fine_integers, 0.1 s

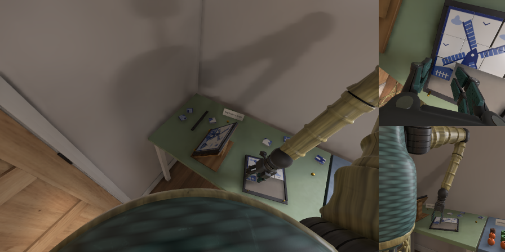R 418 -403 47, 8 19 -98, -39 -90 -20, 56. Camera 126 -10 883, 63 -8 -77, -12 -99 0
41808,-40289,4743,-28786,6030,-630,5642

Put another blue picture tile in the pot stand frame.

43398,-40707,7392,-28713,6553,-687,6342
